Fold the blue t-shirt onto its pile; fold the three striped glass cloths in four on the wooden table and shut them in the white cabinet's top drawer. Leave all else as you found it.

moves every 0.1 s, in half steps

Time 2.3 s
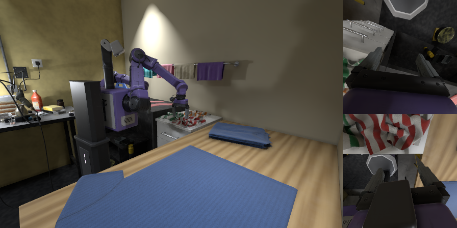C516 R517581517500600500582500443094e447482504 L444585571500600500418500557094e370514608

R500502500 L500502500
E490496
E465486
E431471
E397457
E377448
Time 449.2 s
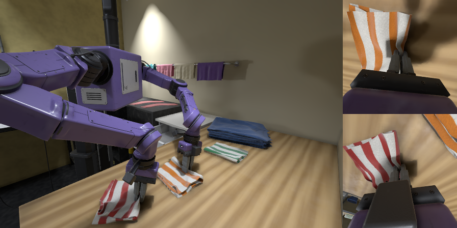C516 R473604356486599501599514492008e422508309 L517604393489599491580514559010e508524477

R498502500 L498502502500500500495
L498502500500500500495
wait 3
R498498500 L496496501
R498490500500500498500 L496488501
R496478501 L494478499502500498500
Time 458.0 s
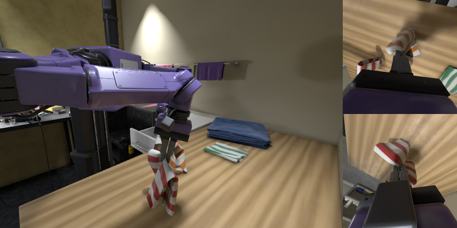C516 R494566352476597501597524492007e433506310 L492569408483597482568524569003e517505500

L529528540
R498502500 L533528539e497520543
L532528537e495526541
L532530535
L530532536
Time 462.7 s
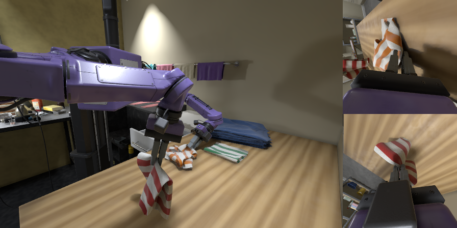C516 R487565345476597498597524507007e425503309 L526601439434567465559575531015e508532516

R450504458500466500500 L516496512503500495500
R455506461500466500500 L523492516505498493500
R467510475500472500500 L521488517508490487500
R484512488 L515482516511480482500e498484539
R499516504500492500500 L508478513515472477500
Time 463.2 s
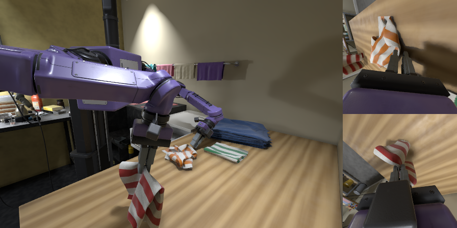C516 R481566339477597494594524525007e416499309 L530599441440572465562569537015e509529519

R508516511 L504474512516466477500
R513518516 L501472508518464477500
R513516516 L497472507518464477500
R513516516 L494474503519464481500
R513516516 L492476501519462483500
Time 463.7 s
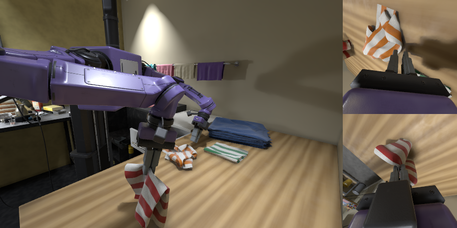C516 R484570342477597493593524526007e420501309 L531593443465586464559551563015e507522532

R513514518 L489478498520460487500e501474516
R515514518 L488478498520460487500
R515514520 L485480496520460487500
R515514520 L483482497520460487500
R515516520 L483484495520460489500
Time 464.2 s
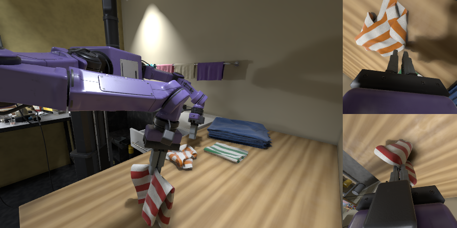C516 R487573346477597493593524526007e426504309 L528588442484594469541534584015e508515536

R517516519 L483486495518460489500e513478482
R517518519 L485488494519458491500e515480477
R517518519 L485490496517458491500e514482475
R517520519 L485490496517456493500e516480473
R518522521 L483490495517458493500e517478469
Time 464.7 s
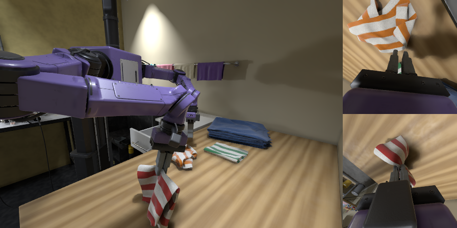C516 R492576350477597493593524526007e432507310 L526586441498598479515521597015e510509533

R518524521e542532511 L483492493517456493500e518482463
R518526521 L483494493517456493500
R520528523 L483496495517456493500
R522530525 L483498495515456495500
R523532527 L483500493515456495500
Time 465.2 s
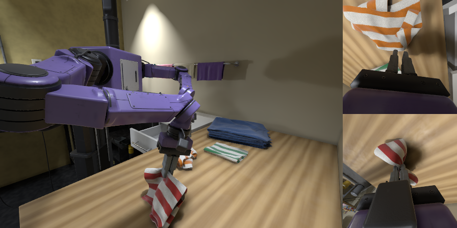C516 R496582355477597493593524526007e439513311 L522585440507599492484509598015e514504525

R523536529 L485500492514456498500e514488449
R525538530 L485500492514456498500e512488451
R527542530 L485500494514456498500e510490452
R527544530500500500500 L487502496512460496500e508492460
R525546530498500502500 L487502496508462497500
